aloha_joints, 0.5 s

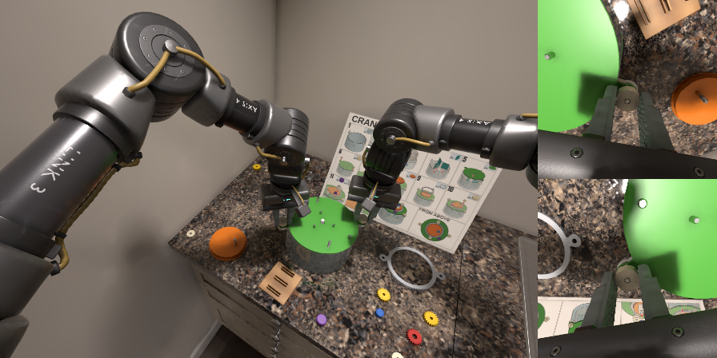R joints 94 19 -108 80 -74 6 161, 586 -185 128, 0 0 -100, 18 98 0, 24. L joints 107 -7 -135 83 -45 22 -160, 548 28 128, 0 0 -100, -31 95 0, 23. Torso joints 883. Base. Camera 132 10 674, 72 9 -69, 13 -99 0
[1.874, -0.117, -2.358, 1.450, -0.779, 0.391, -2.798, 0.21, 1.637, 0.336, -1.884, 1.396, -1.294, 0.111, 2.813, 0.22, 0.883, 0.000, 0.000, 0.000]

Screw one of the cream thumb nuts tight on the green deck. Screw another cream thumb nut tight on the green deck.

[1.863, -0.110, -2.335, 1.441, -0.809, 0.383, -2.693, 0.33, 1.643, 0.337, -1.898, 1.404, -1.282, 0.118, 2.698, 0.33, 0.883, 0.000, 0.000, 0.000]
